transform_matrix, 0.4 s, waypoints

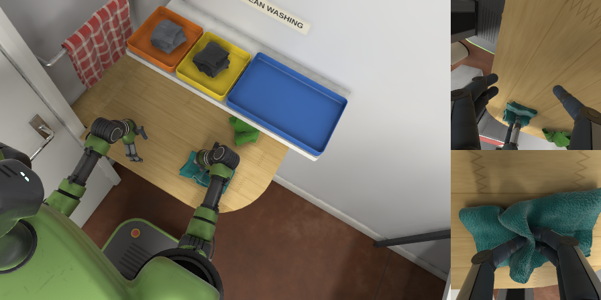R 496 -66 21, 0 -2 -100, 9 -100 2, 1, tips 0 -8 141, 12 11 145, -12 10 144. L 423 193 68, 0 -37 -93, 93 35 -14, 89, tips 0 54 145, 12 -53 147, -12 -53 146. Base. Camera 118 -215 1284, 37 9 -93, 50 -86 11
right matrix: 0.996 0.091 0.000 0.496 0.091 -0.996 -0.018 -0.066 -0.001 0.018 -1.000 0.021; gripper: 0.001; thumb: 0.000 -0.008 0.141; index: 0.012 0.011 0.145; middle: -0.012 0.010 0.144
left matrix: -0.375 0.927 -0.004 0.423 0.862 0.347 -0.369 0.193 -0.341 -0.142 -0.929 0.068; gripper: 0.089; thumb: 0.000 0.054 0.145; index: 0.012 -0.053 0.147; middle: -0.012 -0.053 0.146
base: 0.000 0.000 0.000

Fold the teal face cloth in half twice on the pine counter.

right matrix: 0.996 0.091 0.000 0.496 0.091 -0.996 -0.017 -0.066 -0.002 0.017 -1.000 0.046; gripper: 0.000; thumb: 0.000 0.013 0.130; index: 0.012 -0.008 0.136; middle: -0.012 -0.009 0.135
left matrix: -0.375 0.927 -0.004 0.423 0.862 0.347 -0.369 0.194 -0.341 -0.142 -0.929 0.068
